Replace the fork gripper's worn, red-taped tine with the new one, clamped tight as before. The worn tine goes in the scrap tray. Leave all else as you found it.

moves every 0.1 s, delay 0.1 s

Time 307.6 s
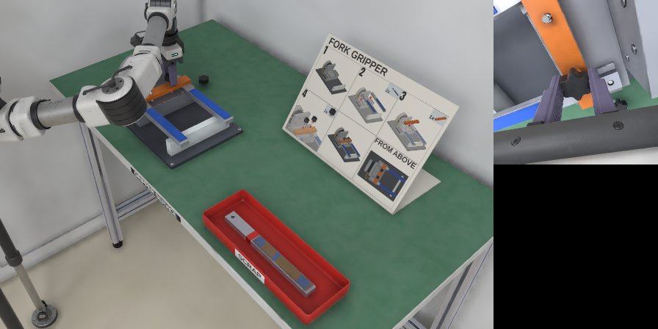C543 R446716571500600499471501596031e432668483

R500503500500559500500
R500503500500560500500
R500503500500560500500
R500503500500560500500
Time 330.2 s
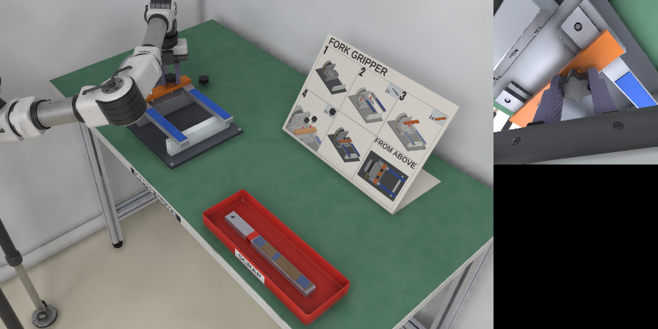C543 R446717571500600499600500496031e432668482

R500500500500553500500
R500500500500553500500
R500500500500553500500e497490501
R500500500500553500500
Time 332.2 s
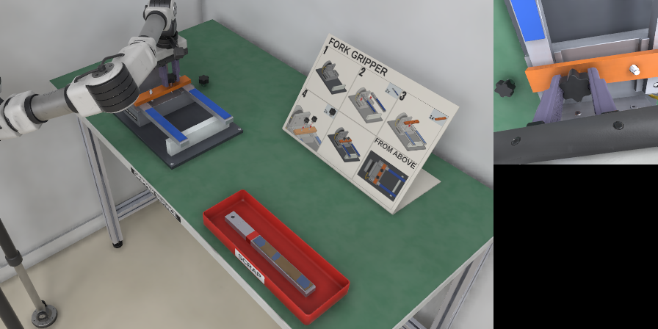C543 R446717571501600500426500433031e429660482

hold
hold
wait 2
R500500500500499500519
hold
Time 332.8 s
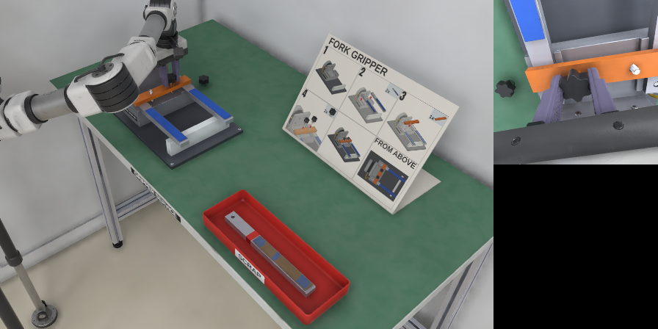C543 R446717571501600500427500431031e429660482

hold
hold
hold
hold
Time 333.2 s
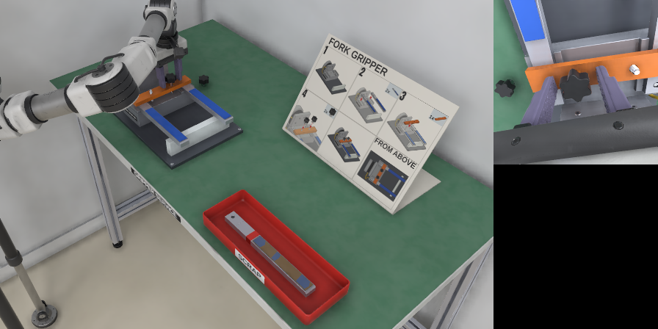C543 R446717571501600500428500431050e429660482

R500496500
R500491500
R500485500e501502500
R501481501500497499500e503507501
R504480505502485496500e503507501
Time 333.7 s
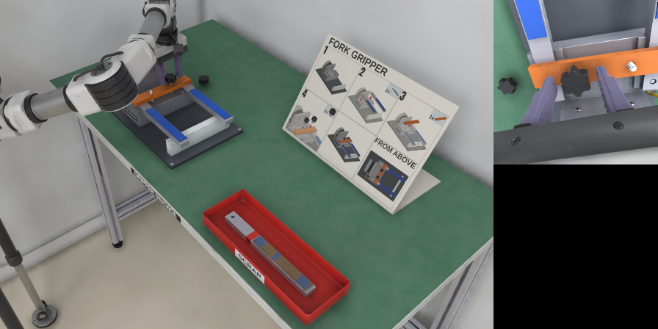C543 R446713571501600500428500431050e430661482

R508482510504472493500
R511488514504463492500
R513495518503461491500
R514501520501460492500
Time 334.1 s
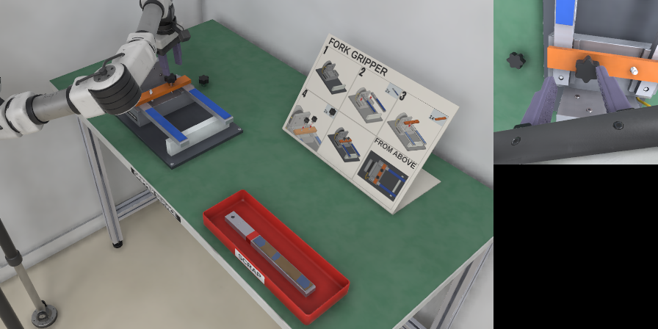C543 R449707574508600505455508411050e430662483

R514504521500460492500
R514506521498460493500
R514508521497460494500
R514511521496460494500
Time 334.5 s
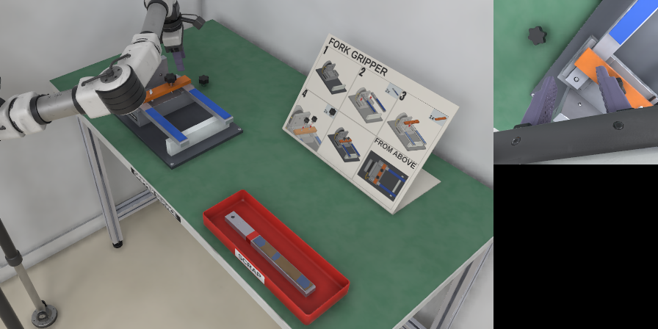C543 R456708584514598511518509402050e432667491

R514513521495460494500
R514514521495460495500
R514515520494460497500
R513517519493460498500e499507526
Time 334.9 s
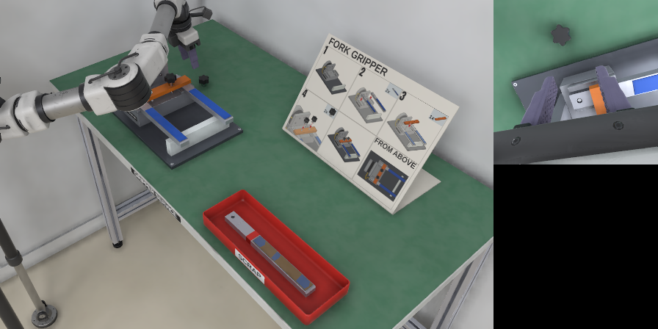C543 R461714592513598512568500427050e433671500

R512519519493460499500
R511520518493460501500
R509523515492461504500
R506524510492466505500
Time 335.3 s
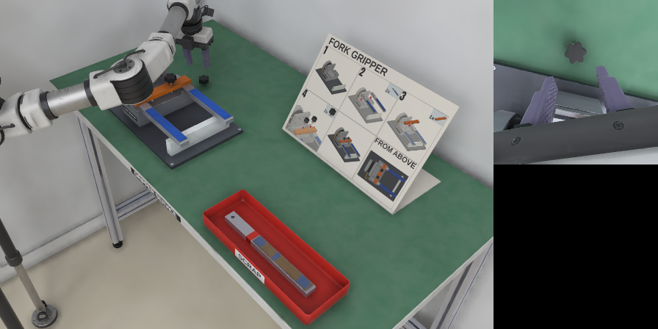C543 R466721600507600507597495475050e432676513

R503522506494474505500
R502513503497485503500
hold
hold
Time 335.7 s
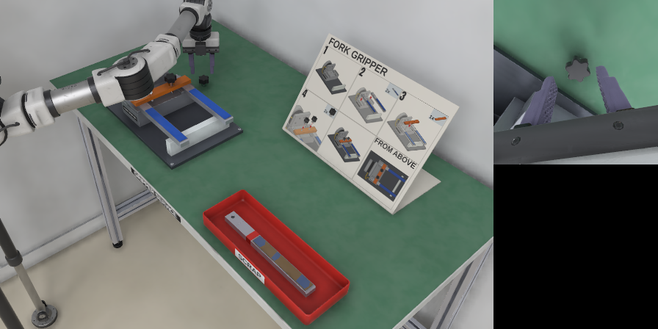C543 R467729602499600500600501506050e431679520

hold
hold
R501508499
R501516499
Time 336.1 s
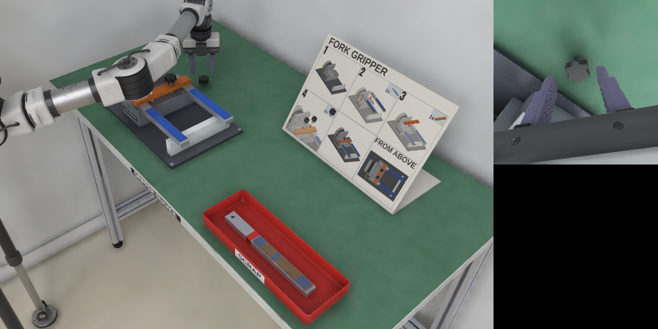C543 R468729602500600500600500506050e431680520

R501521499500501500500
R501519500
R500515500
R500510500
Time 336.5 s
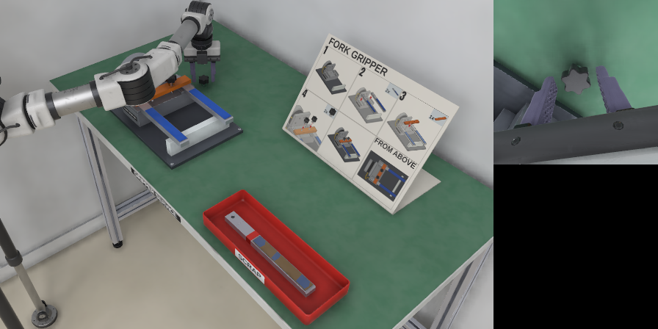C543 R468737602500600500600500505050e432683519

R500505500
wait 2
R500500500500500500460
R500500500500500500460
R500500500500500500460
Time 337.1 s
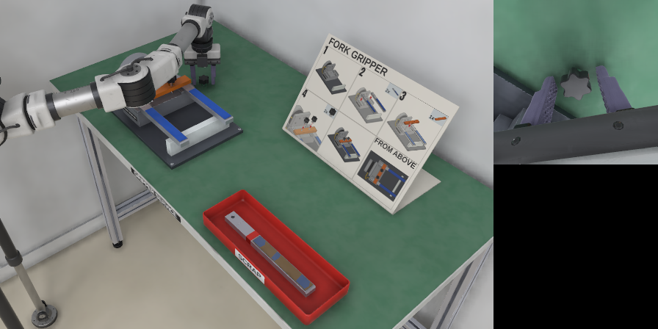C543 R468738602500600500600500505050e432684519

hold
R500500500500500500460
hold
hold
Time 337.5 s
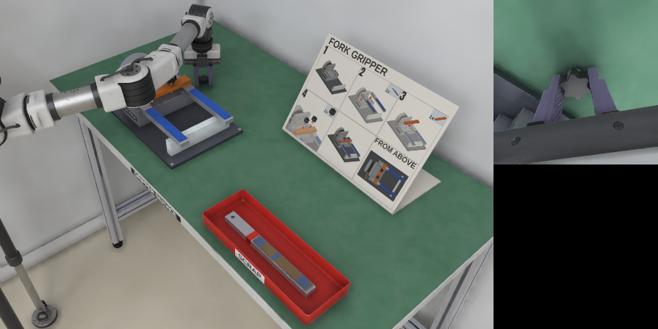C543 R468738602500600500600500505031e432684519

hold
R500494500
R500487500500499499500
R499473499503493495500
R498462496507486491500
R494453490509478486500
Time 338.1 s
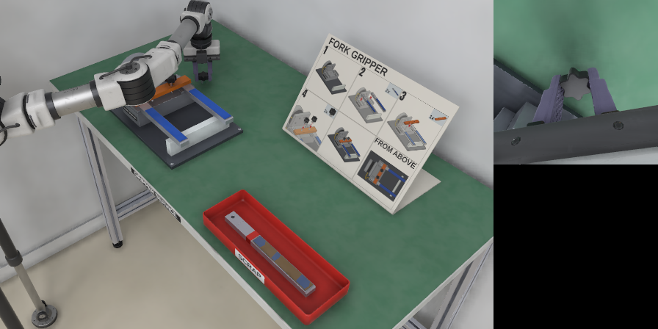C543 R468731601504600503599495512031e432679514

R488450484509471483500
R483453479505466483500
R480458475501464484500
R478465473497464486500
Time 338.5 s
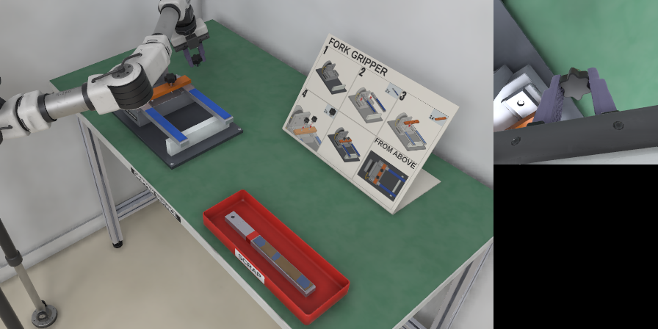C543 R462712595522596518582472549031e433669494

R476469471494463488500
R475474469490463490500
R474479468488463492500e494493472
R473485468487463494500
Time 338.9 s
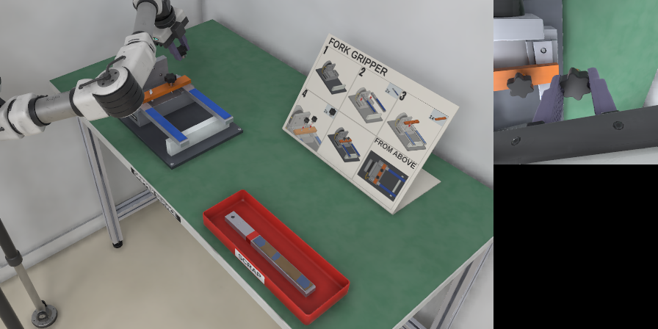C543 R454701584528593523547466582031e431664482

R474491468486463496500
R474497469485463499500
R474503470484463503500
R476512471484464507500
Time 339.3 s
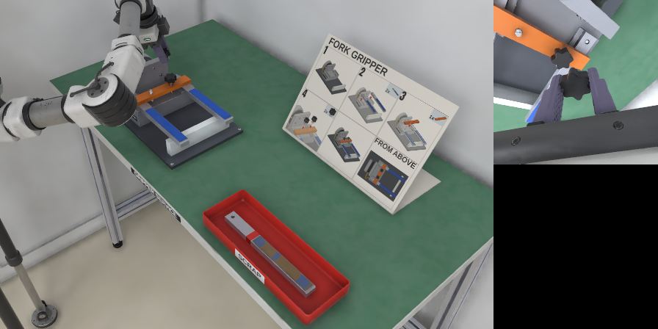C543 R443697571523596518497482598031e429663473

R478521474484466510500
R483530481486472511500e505515501
R489533489489479510500e503507502
R495525495494489507500e500499500
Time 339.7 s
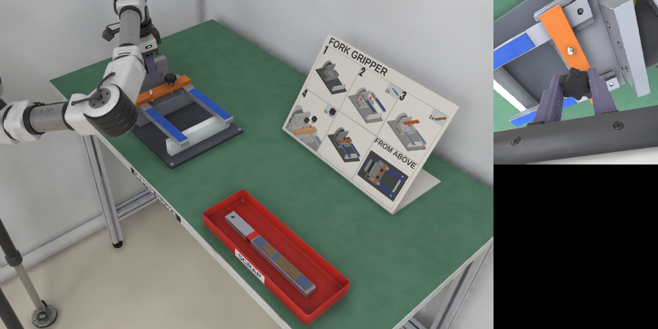C543 R434706560505600503450500587031e430668471

R499512498498496503500e500500500
R500504499e500501499
R500502500
hold
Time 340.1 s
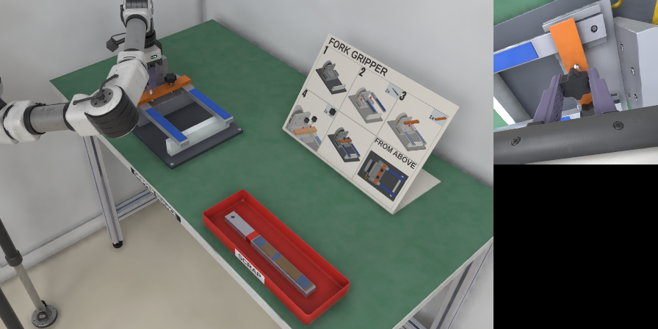C543 R433711559500600500444501583031e430668471

hold
hold
R500501501
R500503501
R500505501
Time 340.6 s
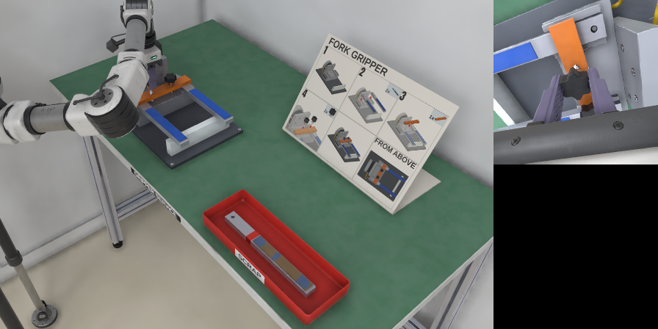C543 R433712560500600500445501583031e430668471

R500506500
R500507500
R500506500
R500506500
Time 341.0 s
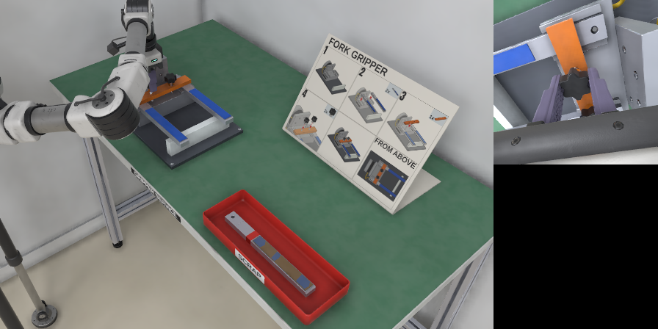C543 R433715560500600500445501583031e430670471

R500506500
hold
R500500500
hold
hold
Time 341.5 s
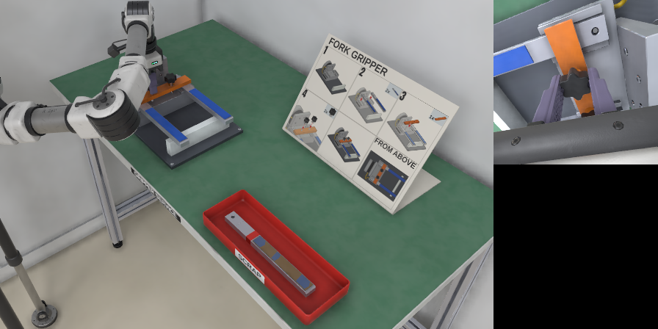C543 R433716560500600499445501583031e430670471

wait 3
R500500500500504500500
R500500500500523500500
R500500500500543500500
R500500500500555500500
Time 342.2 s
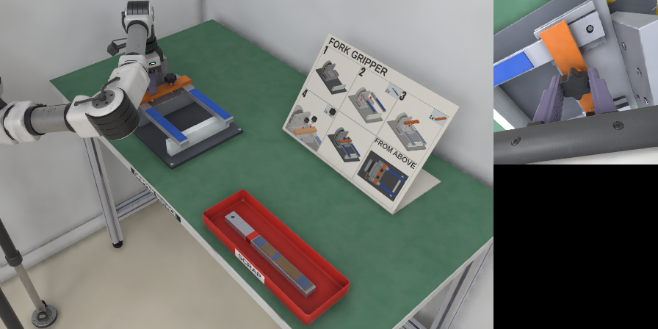C543 R433716560500600499472501596031e429668470

R500500500500557500500
R500500500500557500500
R500500500500557500500e496490499
R500500500500558500500e499497500
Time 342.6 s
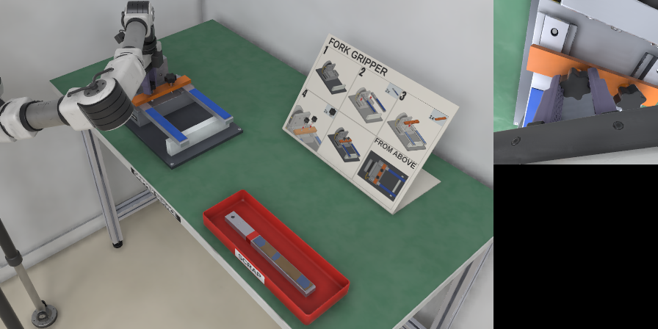C543 R433716560500600500540500591031e428662470

R500500500500558500500e499498500
R500500500500557500500e501502500
R500500500500557500500
R500500500500558500500e501503500
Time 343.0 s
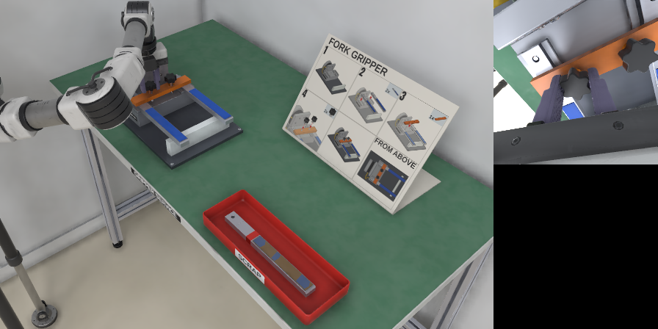C543 R433716559500600500597500524031e427661470

R500500500500558500500e500501500
R500500500500558500500e501503500
R500500500500558500500e500500500
R500500501500557500500
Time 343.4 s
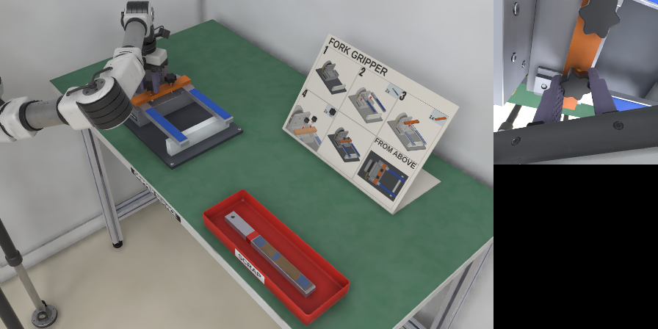C543 R433716560500600500584499446031e427662470

R500500500500557500500e500500501
R500500500500558500500e500500500
R501500500500558500500e501502500
R501500500500558500500e500500500
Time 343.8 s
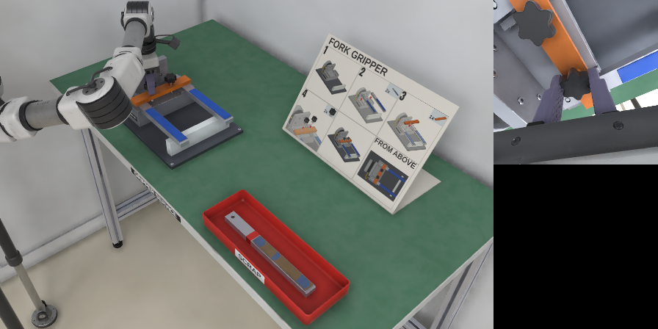C543 R433716560501600500519499402031e427661470

R501500500500557500500e500499500
R501500500500557500500e501502500
R500500500500558500500
R500500500500558500500e495488500
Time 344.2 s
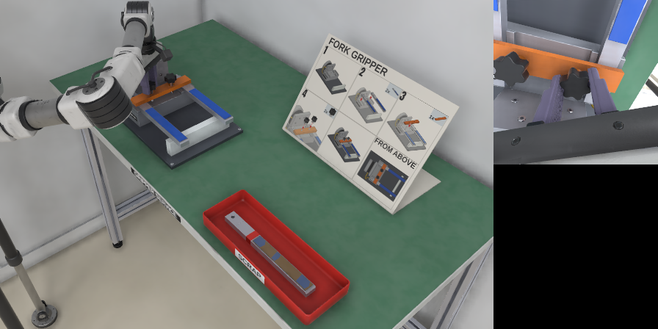C543 R433716560501600499442500419031e427661470

R500500500500554500500e499498500
R501500500500535500500e503507500
R501500500500514500500
hold
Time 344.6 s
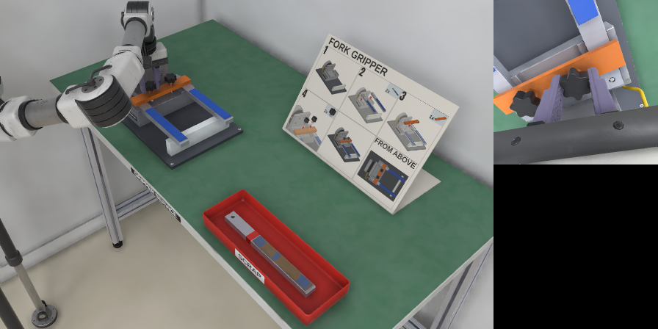C543 R433716560500600499409500458031e427661470

hold
R500500500500500500512
hold
hold
hold
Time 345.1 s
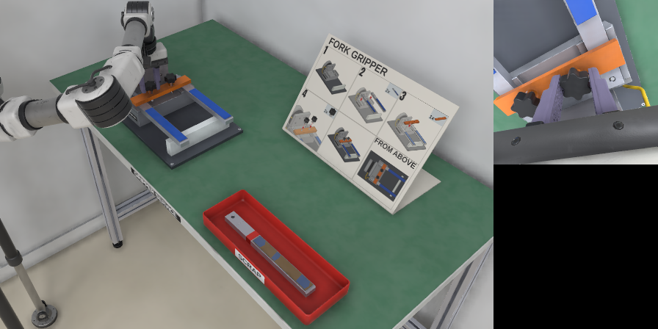C543 R433716560500600499409500458039e427661470

R500500500500496500500
R500500500500477500500
R500500500500456500500
R500500500500444500500
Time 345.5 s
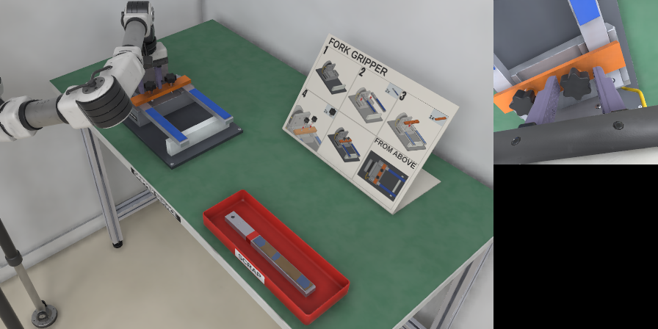C543 R433716560500600499420500441043e428663470

R500500500500441500500e507521501
R500500500500441500500
R500500500500441500500
R500500500500441499500
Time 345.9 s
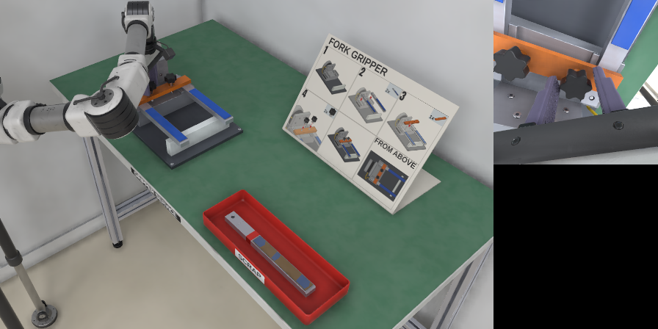C543 R433716560500600499489500401043e430671471

R500500500500440499500e500501500
R500500500500440500500
R501500500500441500500e500501500
R500501500500441500500e499497499
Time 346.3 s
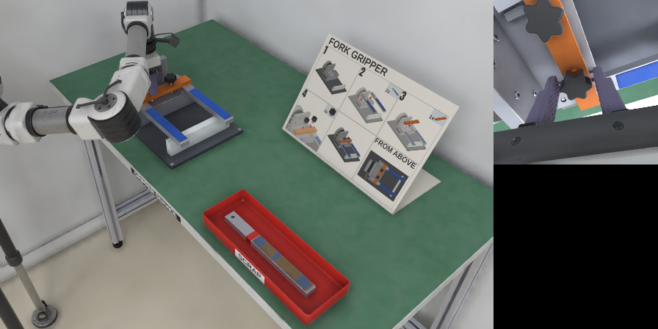C543 R433716560501600499559499419043e431672471

R500501499500441500500
R500500500500441500500e501503501
R500500501500441500500e500499501
R500500500500441500500
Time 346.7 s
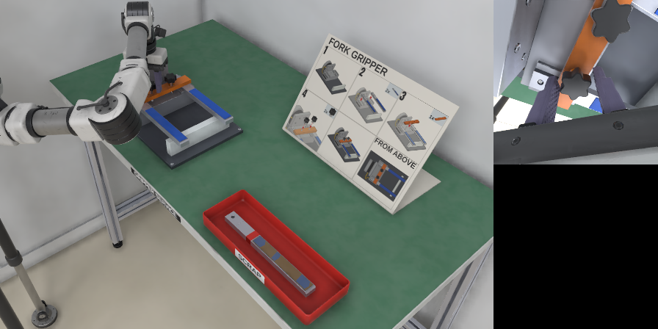C543 R433716560501600500600499499043e431672471

R500499499500441500500e501504501
R500500500500441500500e499497500
R500500500500441500500
R500500500500441500500e499496500
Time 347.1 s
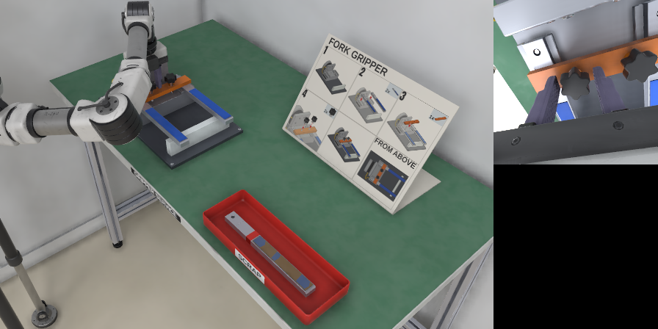C543 R433716560501600500568500574043e431673471

R500500500500440500500e499496500
R500500500500441499500
R499500500500441500500e500500500
R500500500500441500500e499496500
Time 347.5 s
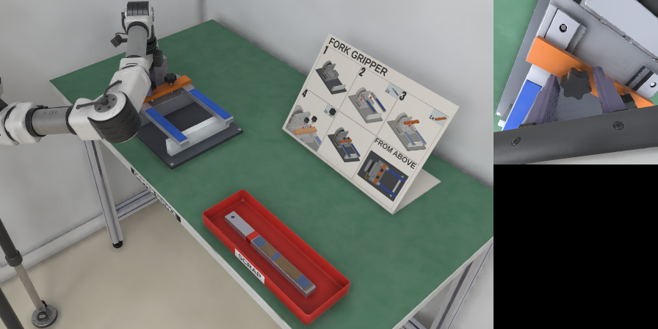C543 R433716560501600500491500600043e431672471

R501500500499443500500
R500500500500455500500
R500500500500469500500
R500500499500481500500
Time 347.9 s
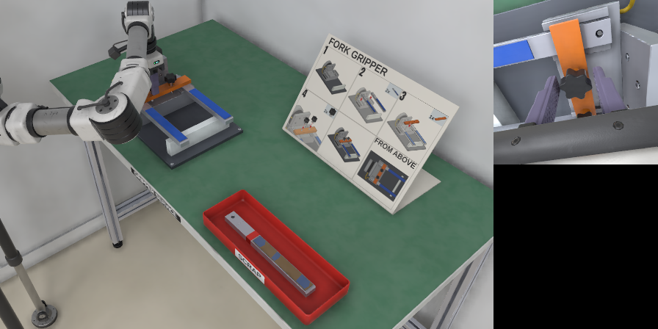C543 R433716560500600500432501573043e431673471

R500500500500489500500
R500500501500495500500
hold
R500500500
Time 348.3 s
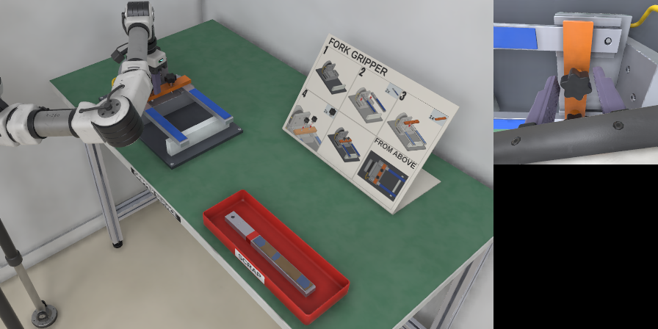C543 R433716560500600500419500558043e431675471

R500500500500500500460
R500500500500500500460
R500500500500500500460
hold
R500500500500500500461
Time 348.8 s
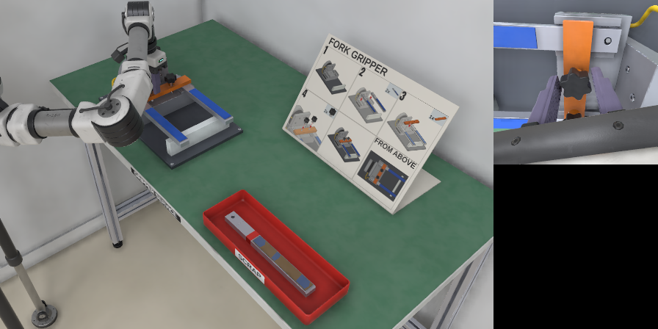C543 R433716560500600500419500558031e431675471

hold
R500500500500504500500
R500500500500523500500
R500500500500543500500
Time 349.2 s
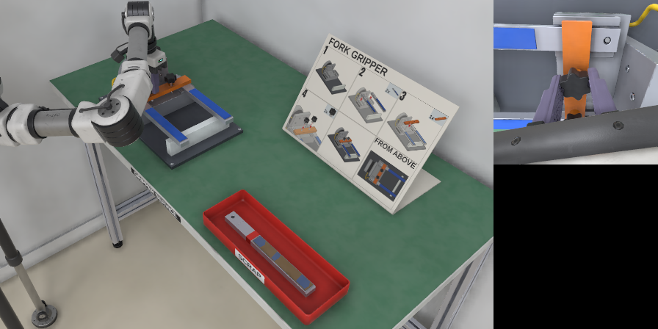C543 R433716560500600500426500567031e431674471

R500500500500555500500
R500500500500557500500
R500500500500557500500
R500500500500557500500
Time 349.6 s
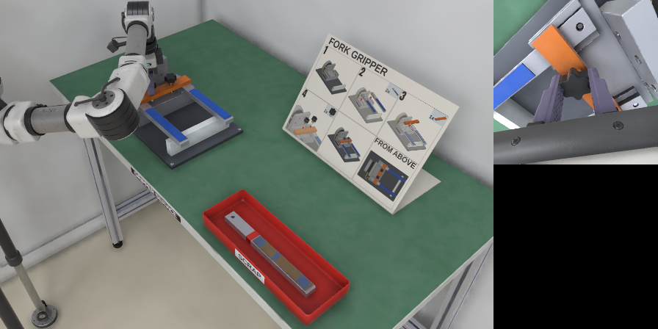C543 R433716560501600500495500600031e429668470

R500500500500558500500
R500500500500558500500
R500500500500558500500e496490499
R500500500500557500500e499497500
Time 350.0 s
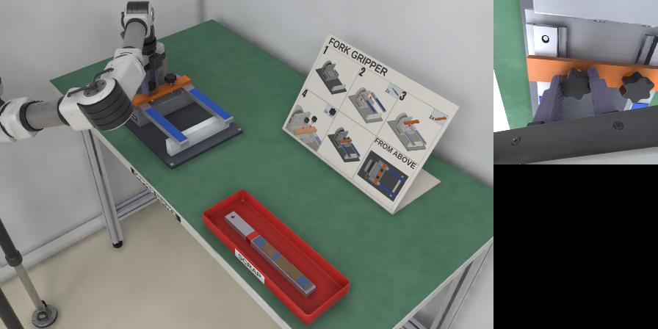C543 R433716560501600499570500572031e427662470

R500500500500557500500e499497500
R500500500500558500500e501502500
R500500500500558500500
R500500500500557500500e501503499
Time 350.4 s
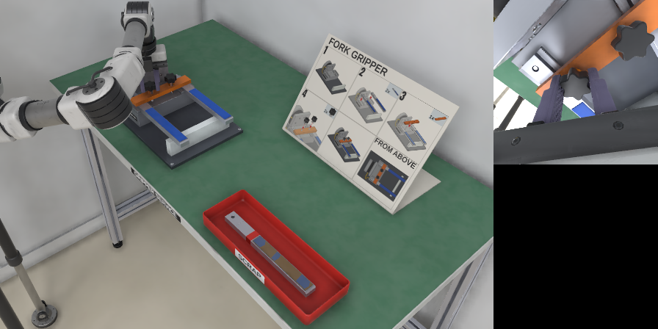C543 R433716559501600499600499499031e427661470

R500500501500557500500e501502500
R500500501500558500500e502504500
R500500500500558500500e500500500
R500500500500558500500
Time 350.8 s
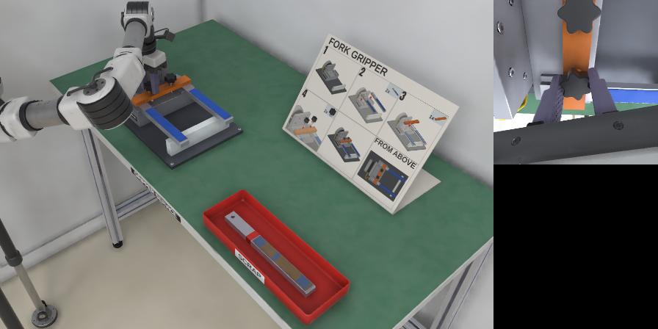C543 R433716560500600499568499427031e427662470

R501500500500558500500e500500500
R501500500500558500500e500500500
R501500500500557500500e501503500
R501500500500557500500e500500500
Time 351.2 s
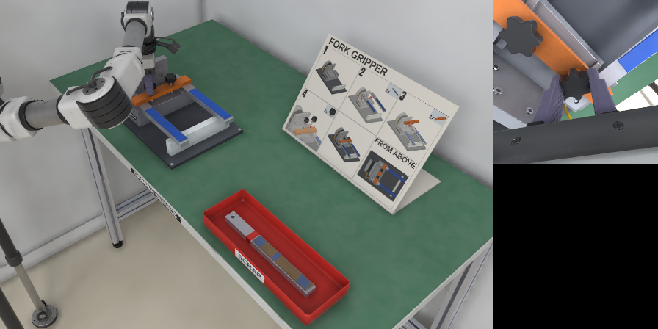C543 R433716560500600499494499400031e427661470

R501500500500558500500e500499500
R501500500500558500500e501502500
R501500500500558500500
R500500500500554500500e496490500
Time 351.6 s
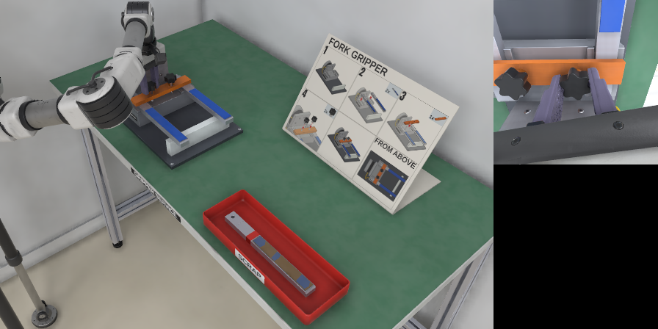C543 R433716560500600499430500428031e427661470

R500500500500535500500
R500500500500514500500
hold
hold
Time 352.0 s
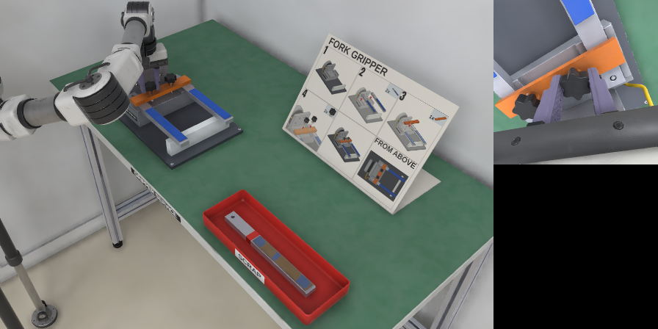C543 R433716560500600500407500462031e426658470

R500500500500500500512
hold
hold
hold
R500500500500496500500
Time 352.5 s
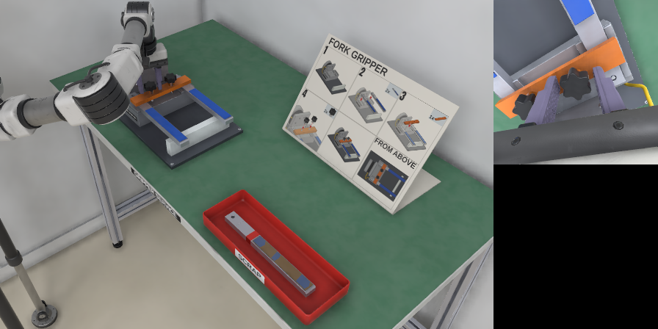C543 R433716560500600500407500463043e426658470

R500500500500477500500
R500500500500456500500
R501500500500443500500
R501500500500441500500
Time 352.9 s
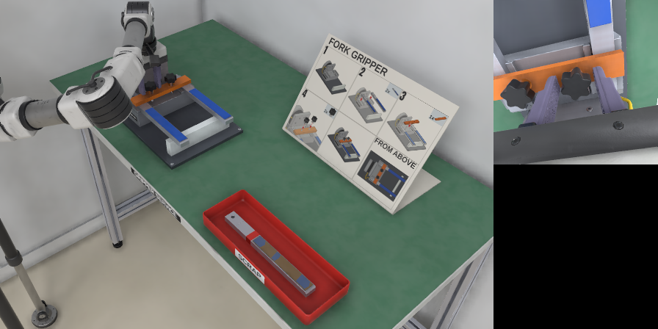C543 R433716560500600499438500422043e428663470

R500500500500441499500e507521501
R499500500500441499500
R500501500500440500500
R500500500500441500500
